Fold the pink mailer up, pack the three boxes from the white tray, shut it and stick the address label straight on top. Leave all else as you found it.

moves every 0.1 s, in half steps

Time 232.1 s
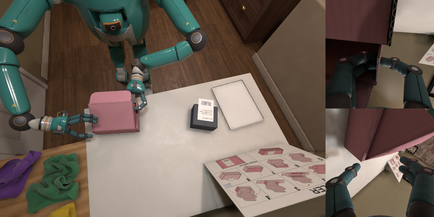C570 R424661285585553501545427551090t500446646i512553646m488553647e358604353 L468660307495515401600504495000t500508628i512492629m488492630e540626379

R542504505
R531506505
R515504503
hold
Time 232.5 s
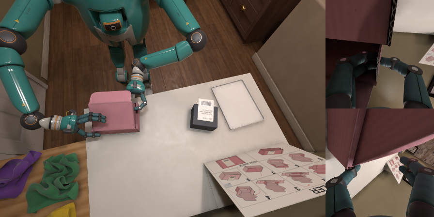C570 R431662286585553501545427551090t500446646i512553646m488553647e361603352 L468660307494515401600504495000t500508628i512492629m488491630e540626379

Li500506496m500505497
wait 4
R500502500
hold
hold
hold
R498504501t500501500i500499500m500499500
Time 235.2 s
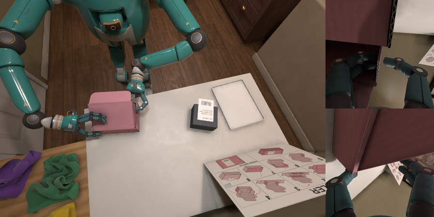C570 R430664288585553501545427552087t500447646i512552646m488552647e359604353 L468661307494516401600504495019t500519629i512483630m488482630e540626379

Ri500499501 Li500485501
Lm500492500
hold
hold
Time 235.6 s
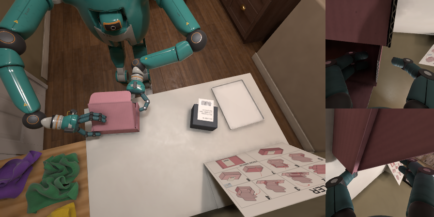C570 R430664288585553501545427552087t500447646i512552647m488552647e359604353 L468661307494516401600504495048t500533630i512469631m488468630e541626379

L499500503t500500499
L501500506
Ri500499500 L502500515
L500500528
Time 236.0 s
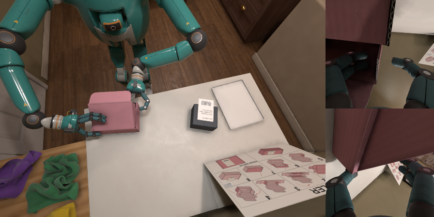C570 R430664288585553501545427552087t500447646i512552647m488552647e359604353 L469661308494516401600504495048t500533630i512468631m488468630e541626379

L501498541e507502505
L501498553e509504507
L499496558502500499500e510504508
L497494558508502498500
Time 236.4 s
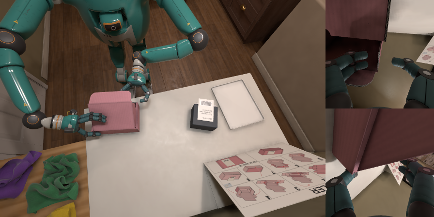C570 R430664288585553501545427552087t500447646i512552647m488552647e359604353 L469660319494516402600504495048t500533629i512468631m488468630e543627381

Ri500499499 L492492546517506497500
L488490535525510495500
L485486525528512493500
L483486522533512492500
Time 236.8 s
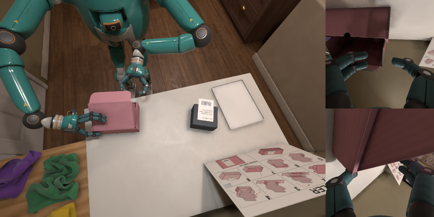C570 R430664288585553501545427552087t500447646i512552646m488552647e359604353 L466658328489533406599501488048t500533629i512468631m488468630e545621381

L483486522535512493500
L483486522535514493500e504438491
Ri500499501 L481482516533512492500e497436488
L477470511531510493500
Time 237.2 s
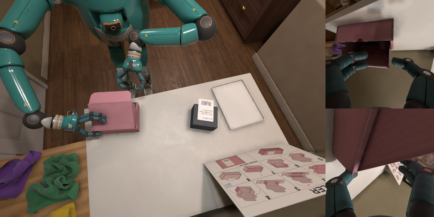C570 R430664288585553501545427552087t500447646i512552646m488552647e359604353 L462655332483556419598500479048t500533629i512468631m488468630e546609379

L468454505527508495500
L460438498523504496500
L448432491517502497500
L436440486512500497500
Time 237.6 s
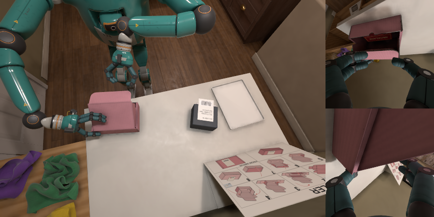C570 R430664288585553501545427552087t500447646i512552647m488552647e359604353 L453643332482569430597500475048t500533629i512468631m488468630e538596373

L424454482
L414468476500500500500e413478458
L410478474
L410480474496500500500
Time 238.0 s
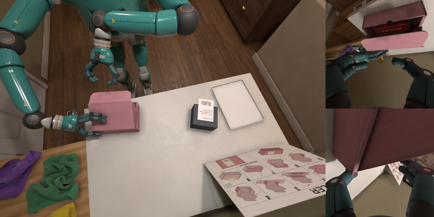C570 R430665288585553501545427552087t500447646i512552647m488552647e359604353 L435635328483571432597500476048t500533629i512468631m488468630e520591364

Ri500499500 L420480478
L439486483
L462492490
L484496496
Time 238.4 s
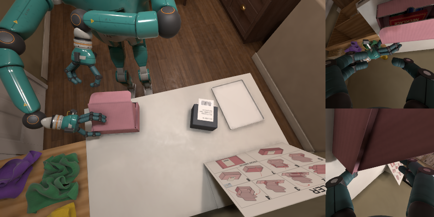C570 R430664288585553501545427552087t500447646i512552647m488552647e359604353 L421632324483570431597500476048t500533629i512468631m488468630e506590361

hold
hold
hold
hold
Rt500497500i500502500m500502500 L501512490497500502500
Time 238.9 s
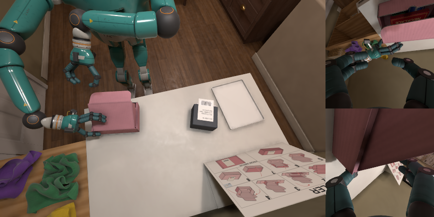C570 R430664288585553501545427552087t500447646i512552647m488552647e359604353 L421632324483570430597500476048t500533629i512468631m488468630e506590361

R503498501t500495500i500505500m500504500 L501526478492500502500
R503496501502502499500t500495500i500506500m500505500 L502544468488500503500
R502494499504502500500i500506500m500503500 L500554465488500503500
R502494499507502500500t500496500i500506499m500504500 L501554474490500503500
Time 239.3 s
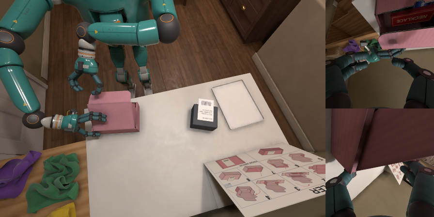C570 R430664288585553501545426550097t500443646i512557647m488556647e359604353 L421640317482564425597500476048t500533629i512468631m488468630e506597360

R504494500504502500500t500504500i500497500m500496500 L503544485494500501500
R503498501 L501534495492500502500
R500502500t500506500i500495500 L501530502490500503500e498520501
R496508500496496500500i500495500m500495500 L499538505488500503500e498524501
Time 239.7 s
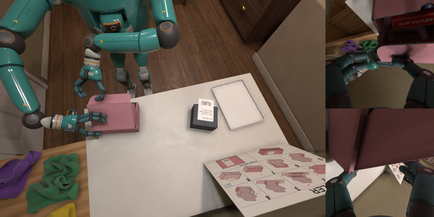C570 R430663288585553501546425548091t500446646i512555647m488553647e359604353 L421648316480559422597500476048t500533629i512468631m488468630e507603360

R494510501488494500500i500495500 L499542505488500503500
R493512500488494500500i500495500 L499542503492500502500t500500501
R495506499493496500500t500502500m500498500 L501536497
Rt500499500i500499500m500499500 L502528492498500501500
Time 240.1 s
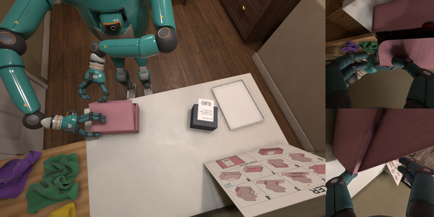C570 R429665288585553501543429555085t500448646i512550646m488549647e359605353 L421656317480553418597500476048t500533629i512468631m488468630e506609361

Rt500505500i500495500m500495500 L502518492
Rt500513500i500490500m500490500 L500510493
Rt500517500i500488500m500488500
Rt500502500i500503500m500504500
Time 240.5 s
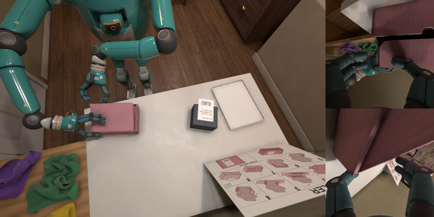C570 R429665287585553501544429556073t500451646i512542647m488541647e359605353 L421658316480553417597499476047t500533629i512468631m488468630e506610361

Ri500507500 Lt500501502
Ri500508500
Ri500503500 L500506496
L500510493
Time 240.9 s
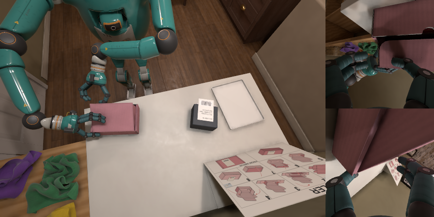C570 R429665287585553501543429556083t500448645i512549647m488548647e359605353 L421658316480553417597500476047t500532629i512468631m488468630e506611361

Rt500504500i500499500m500499500 L502514492501504502500
Rm500499500 L501522490501506502500t500502502
R502502503500500500500t500504500 L503524489
R502504503498498501500t500509500i500495500m500495500 L501520490500504500500
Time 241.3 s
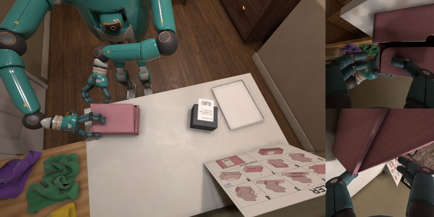C570 R429665287585553501543430557082t500449645i512548647m488548647e359605353 L421662315478553418597500474047t500532630i512468631m488468630e507613361

R501506502497496499500t500514500i500491500m500492500 L502516492
R499508503495496499500t500520499i500487499m500488499 L501510495t500502501
R500510504493494500500 L501508497
R500512504492494502500t500517498i500484499m500490499 L501504497t500502501
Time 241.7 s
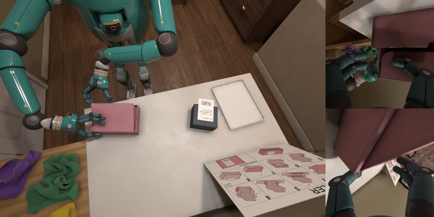C570 R429666287585552501541432561064t500460645i512545646m488537646e359606353 L421665315477553418596500473048t500533630i512468631m488468630e507615362

R501514506492494502500t500514497i500485499m500493499 L501504497
R501514506491494501500 L502502499500502500500
R501516506491492501500 L503500501
R501518506489492502500i500484499m500499499 L504496507t500501501
